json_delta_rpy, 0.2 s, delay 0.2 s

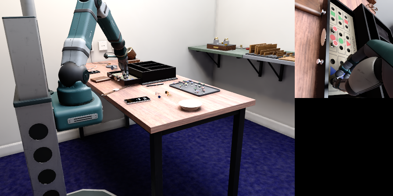R 429 448 59, 6 -12 -99, 51 86 -8, 3, tips 15 36 125, 21 55 125, 4 54 126. Base. Camera -80 -1011 419, 39 87 -31, 91 -42 -3

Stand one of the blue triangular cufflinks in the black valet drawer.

{"arm": {"position": {"x": -1.5, "y": -0.1, "z": -4.3}, "grip": 0.00}}
